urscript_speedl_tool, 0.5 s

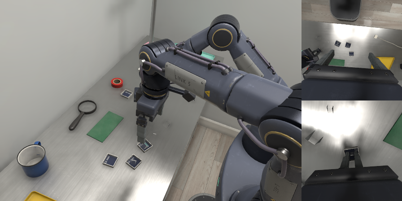R 38 762 758, 0 100 0, -100 0 -1, 15. L 40 502 449, 0 100 0, -42 0 -91, 110. Camera 780, 5 68 74, 100 -8 0

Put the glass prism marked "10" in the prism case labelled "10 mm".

speedl(in_tool([-0.001, 0.002, 0.000, 0.00, 0.00, 0.00]), a=5) # right
rq_move(235) # right
speedl(in_tool([0.000, 0.000, 0.000, 0.00, 0.00, 0.00]), a=5) # left
rq_move(0) # left
